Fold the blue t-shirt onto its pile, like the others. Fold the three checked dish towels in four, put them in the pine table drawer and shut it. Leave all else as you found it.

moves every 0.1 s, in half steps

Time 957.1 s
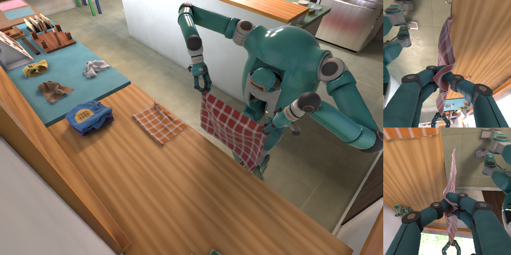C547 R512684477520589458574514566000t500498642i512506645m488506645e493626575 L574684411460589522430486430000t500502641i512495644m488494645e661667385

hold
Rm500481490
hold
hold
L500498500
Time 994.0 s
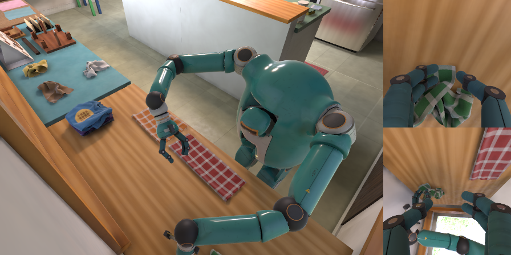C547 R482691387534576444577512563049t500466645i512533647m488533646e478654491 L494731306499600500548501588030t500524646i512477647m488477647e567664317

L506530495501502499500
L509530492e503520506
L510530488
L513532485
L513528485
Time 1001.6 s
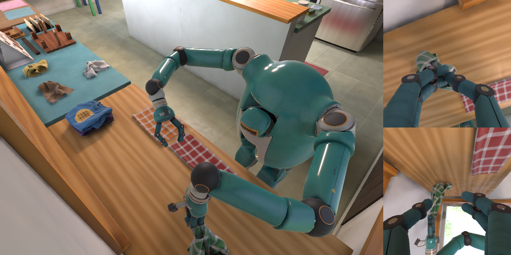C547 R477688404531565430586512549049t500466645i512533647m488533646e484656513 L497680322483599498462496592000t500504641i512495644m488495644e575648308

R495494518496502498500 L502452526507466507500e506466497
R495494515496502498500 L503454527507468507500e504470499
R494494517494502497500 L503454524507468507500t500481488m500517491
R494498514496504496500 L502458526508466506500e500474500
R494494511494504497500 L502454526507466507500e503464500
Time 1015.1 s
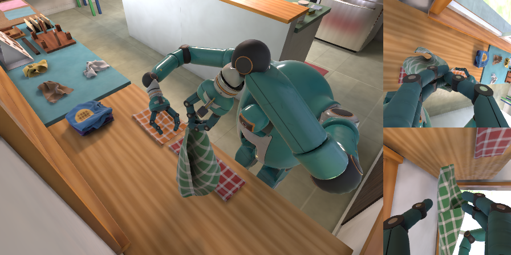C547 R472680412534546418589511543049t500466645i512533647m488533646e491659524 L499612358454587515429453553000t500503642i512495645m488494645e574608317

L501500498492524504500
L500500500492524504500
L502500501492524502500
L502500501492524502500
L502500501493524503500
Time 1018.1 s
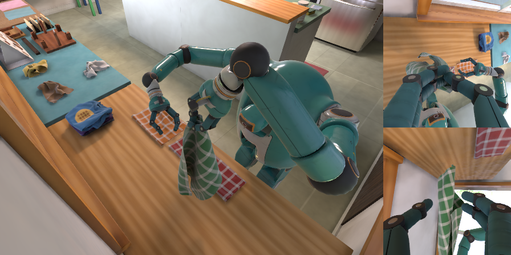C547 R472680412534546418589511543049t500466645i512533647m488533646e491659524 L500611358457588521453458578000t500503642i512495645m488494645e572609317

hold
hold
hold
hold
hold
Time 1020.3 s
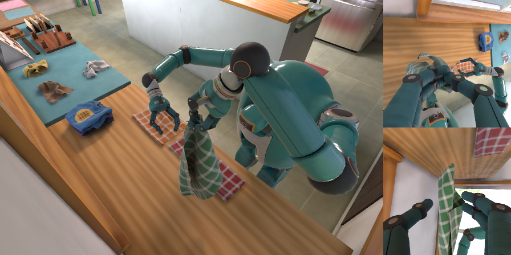C547 R473679411537543418589510545048t500467645i512532647m488532647e490661522 L500611358457588521453458578000t500503642i512495645m488494645e572609317

R505488465485484483500t500504500i500497500m500497500
R506488463485484483500t500509498i500493499m500493499
R509488462485484483500t500498501i500500501m500500501
R510488463485484483500t500498501
R512488465485486480500i500501501m500501501
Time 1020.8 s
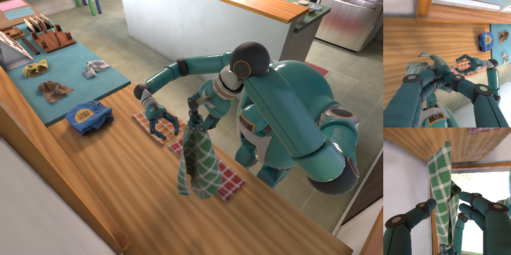C547 R475675402553526419583503556038t500473645i512527646m488528646e486670508 L500611358457588521453458578000t500503642i512495645m488494645e572609317

R513488463485484480500t500501500i500499500m500499500
R514488461483482482500t500501500m500498500
R515488460481482482500m500499500
R517488461479482481500t500504499i500496499m500496499
R517488461482480480500t500501500i500499500m500499500
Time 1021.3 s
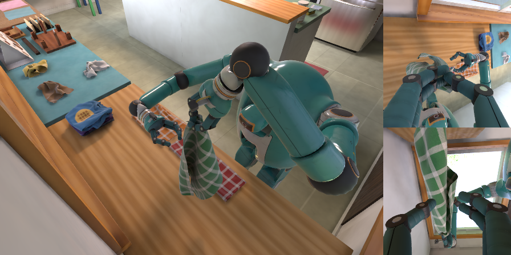C547 R480671391570500428572499570037t500473645i512527647m488527647e485678491 L500611358457588521453458578000t500503642i512495645m488494645e572609317

R520486460482480480500t500505499i500496499m500496499
R521488461481482482500t500500501i500499500m500499500
R514494476488488489500t500499500
hold
Rt500499500 L499500502
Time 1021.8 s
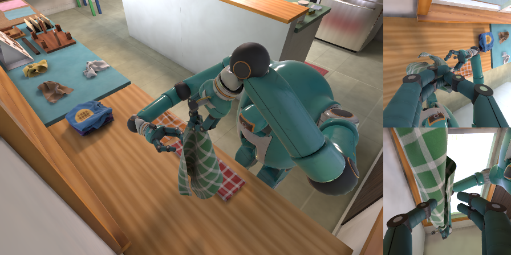C547 R484668383578483439562500579034t500474645i512525646m488525646e486681476 L500611358457588521453458578000t500503642i512495645m488494645e572609317

hold
hold
hold
R498500499
R497500498
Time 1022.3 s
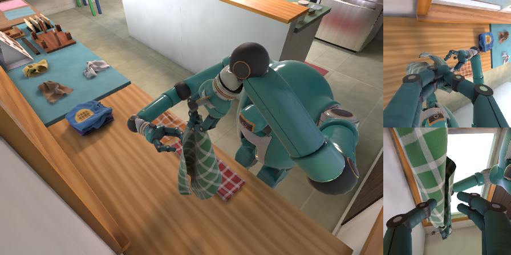C547 R484668383577483439562500579034t500474645i512525646m488525646e486681476 L500612358457588521453458578000t500503642i512495645m488494645e572610317

hold
hold
hold
hold
R518496495t500503499i500499500m500498500
R533492491501498498500t500510497i500493498m500493498
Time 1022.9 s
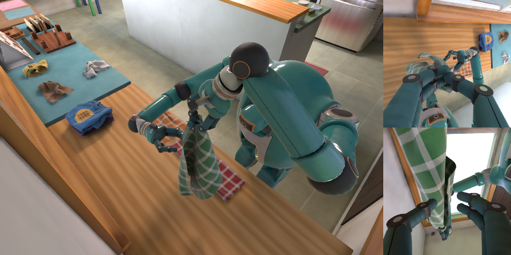C547 R486668382578483439562500579032t500475645i512524646m488524646e486681476 L500612358457588521453458578000t500503642i512495645m488494645e572610317

R538492487501496498500t500502500i500499500m500499500
R536494483498496499500t500510497i500492498m500492498
R535494480t500498501i500500501m500500501
R533494479t500506498i500495499m500495499
R532492478t500496502i500502501m500502501
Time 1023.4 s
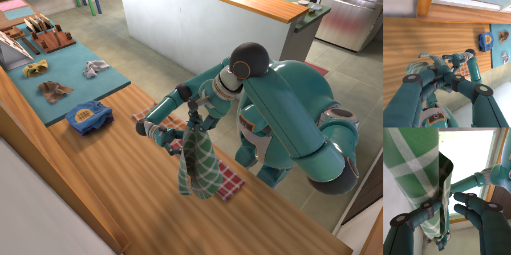C547 R495666377579482441560500580019t500482643i512518645m488518645e488684475 L500612358457588521453458578000t500503642i512495645m488494645e572610317

R527492477i500502501m500502501
R517496485
Rt500498501
R500500500
hold
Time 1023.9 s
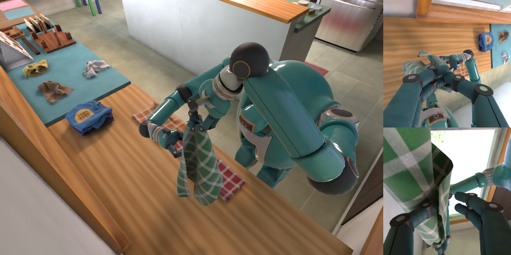C547 R498665375579482441560500580025t500478646i512521646m488521646e488684474 L500612358457588521453458578000t500503642i512495645m488494645e572610317

hold
hold
hold
hold
hold
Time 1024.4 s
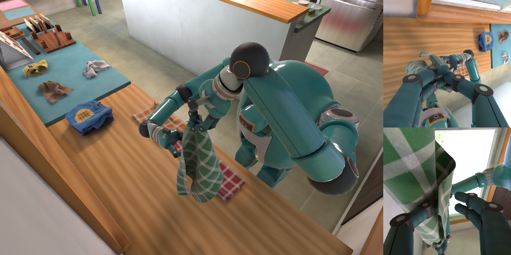C547 R498665375579482441560500580025t500478646i512521646m488521646e488684474 L500612358457588521453458578000t500503642i512495645m488494645e572610317

hold
hold
hold
hold
hold
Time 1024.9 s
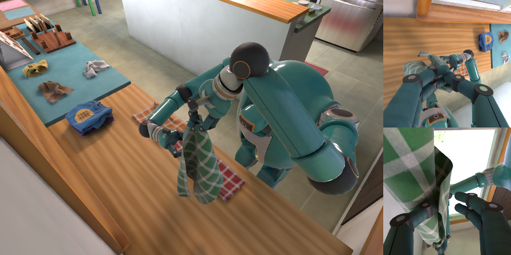C547 R498665375579482441560500580025t500478646i512521646m488521646e488684474 L500612358457588521453458578000t500503642i512495645m488494645e572610317

hold
hold
hold
hold
hold
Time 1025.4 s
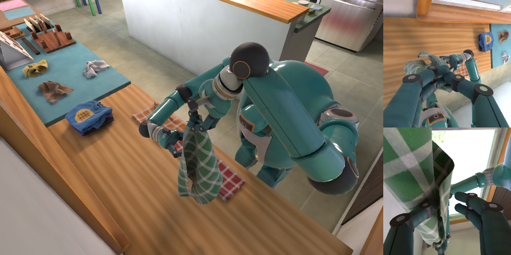C547 R498665375579482441560500580025t500478646i512521646m488521646e488684474 L500612358457588521453458578000t500503642i512495645m488494645e572610317

hold
hold
hold
hold
hold
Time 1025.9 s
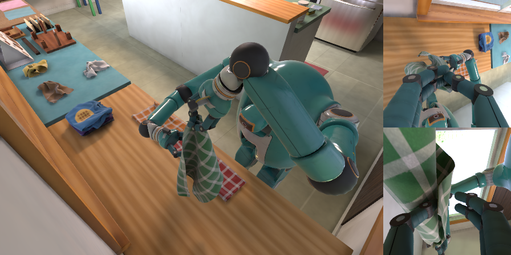C547 R498665375579482441560500580025t500478646i512521646m488521646e488684474 L500612358457588521453458578000t500503642i512495645m488494645e572610317

hold
hold
hold
hold
hold
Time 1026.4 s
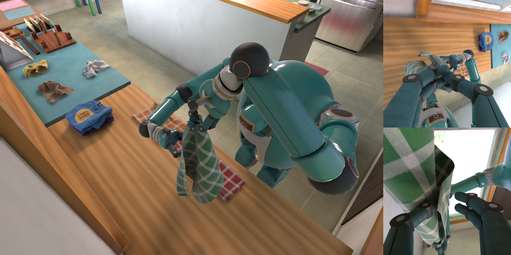C547 R498665375579482441560500580025t500478646i512521646m488521646e488684474 L500612358457588521453458578000t500503642i512495645m488494645e572610317

hold
hold
hold
hold
hold
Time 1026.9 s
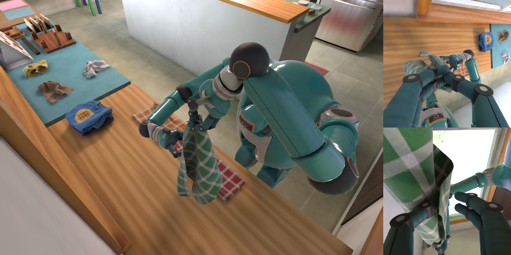C547 R498665375579482441560500580025t500478646i512521646m488521646e488684474 L500612358457588521453458578000t500503642i512495645m488494645e572610317

hold
hold
hold
hold
hold
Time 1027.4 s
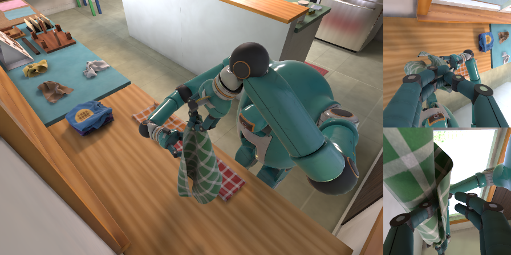C547 R498665375579482441560500580025t500478646i512521646m488521646e488684474 L500612358457588521453458578000t500503642i512495645m488494645e572610317

hold
hold
hold
hold
hold
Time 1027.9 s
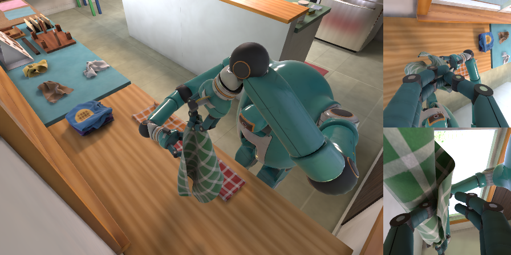C547 R498665375579482441560500580025t500478646i512521646m488521646e488684474 L500612358457588521453458578000t500503642i512495645m488494645e572610317

hold
hold
hold
hold
hold
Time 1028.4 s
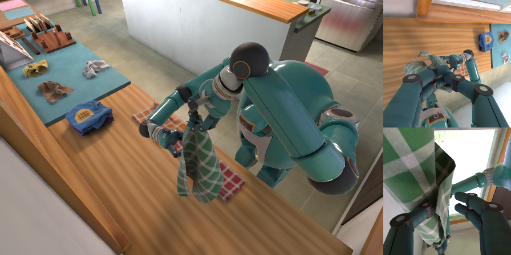C547 R498665375579482441560500580025t500478646i512521646m488521646e488684474 L500612358457588521453458578000t500503642i512495645m488494645e572610317

hold
hold
hold
hold
hold
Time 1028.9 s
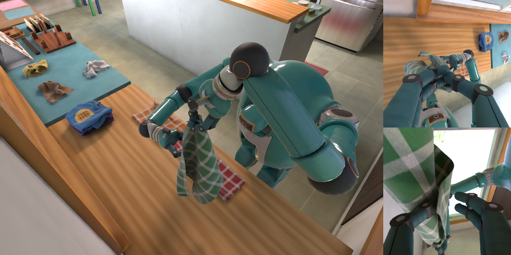C547 R498665375579482441560500580025t500478646i512521646m488521646e488684474 L500612358457588521453458578000t500503642i512495645m488494645e572610317

hold
R504502498
R508504496
R506504494
R505502496t500502500i500498500m500498500
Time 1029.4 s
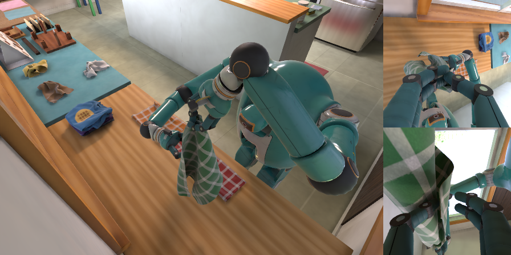C547 R499666374579482441560500580025t500478646i512521646m488521646e489685474 L500612358457588521453458578000t500503642i512495645m488494645e572610317

R502500497t500506498i500496499m500496499
R499500497t500503500i500497500m500497500
R498500496t500504499i500497499m500497499
R498500496t500512496i500491497m500491497
R498500496t500503501i500496501m500496501
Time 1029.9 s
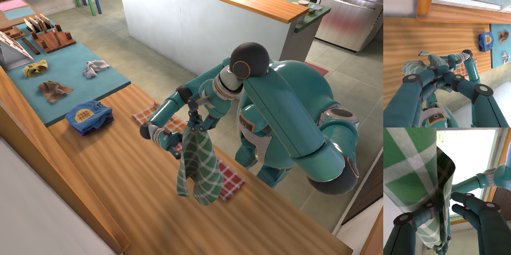C547 R499666373579482441560500580008t500488643i512513645m488513645e489684473 L500612358457588521453458578000t500503642i512495645m488494645e572610317

R496500495t500501502
R496500495t500499503i500499502m500499502
R498500496t500502499i500498499m500498499
Rt500512495i500490496m500490496
R498500499t500504499i500497499m500497499
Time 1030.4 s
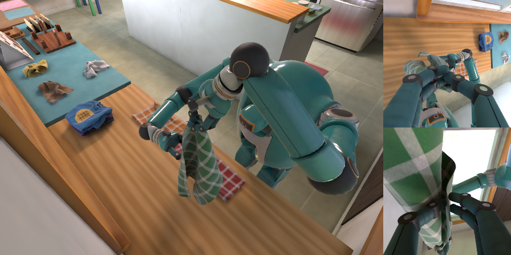C547 R499666372579482441560500580000t500493643i512508645m488508645e488684472 L500612358457588521453458578000t500503642i512495645m488494645e572610317

Rt500508497i500494498m500494498
Rt500500503i500499502m500499502
hold
Rt500501502i500498502m500498502
Rt500504500i500496500m500495500
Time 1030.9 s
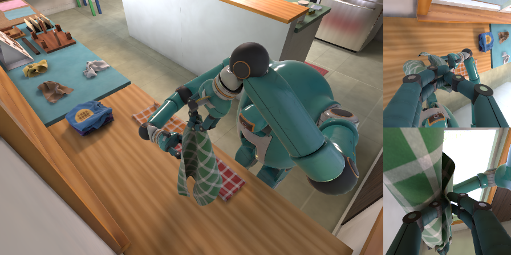C547 R498666372579482441560500580000t500494646i512507647m488507647e488684471 L500612358457588521453458578000t500503642i512495645m488494645e572610317

Rt500505500i500494500m500494500
Ri500493499m500493499
Rt500510495i500492496m500491496
Rt500522487i500482491m500481490
Rt500532479i500475486m500474485
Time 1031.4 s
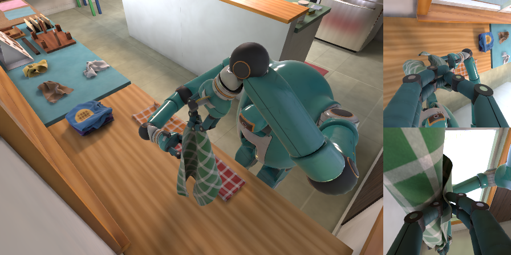C547 R498666372579482441560500580000t500495646i512505647m488506648e488684471 L500612358457588521453458578000t500503642i512495645m488494645e572610317

Rt500532478i500474485m500472484
hold
Ri500476486
Rm500473485
hold
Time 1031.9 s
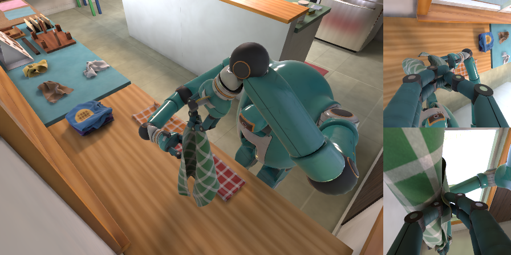C547 R498666372579482441560500580000t500495646i512503647m488506648e488684471 L500612358457588521453458578000t500503642i512495645m488494645e572610317

hold
hold
hold
hold
hold
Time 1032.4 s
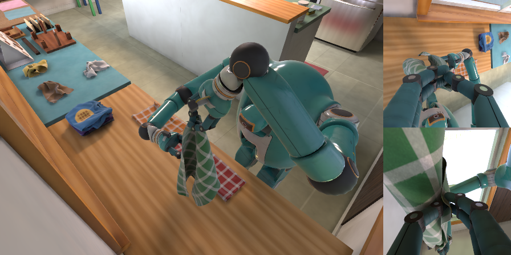C547 R498666372579482441560500580000t500495646i512503647m488506648e488684471 L500612358457588521453458578000t500503642i512495645m488494645e572610317

hold
hold
hold
hold
hold
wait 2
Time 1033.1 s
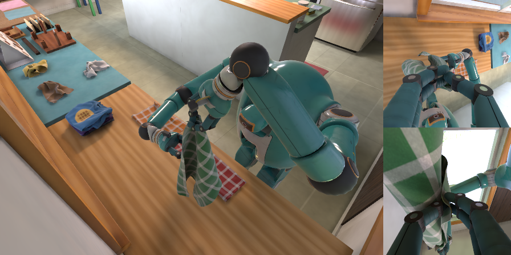C547 R498666372579482441560500580000t500495646i512503647m488506648e488684471 L500612358457588521453458578000t500503642i512495645m488494645e572610317

hold
hold
hold
hold
hold
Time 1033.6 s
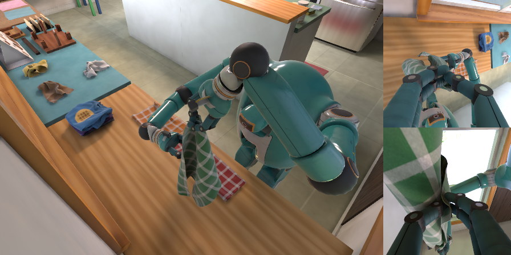C547 R498666372579482441560500580000t500495646i512503647m488506648e488684471 L500612358457588521453458578000t500503642i512495645m488494645e572610317

hold
hold
hold
hold
hold
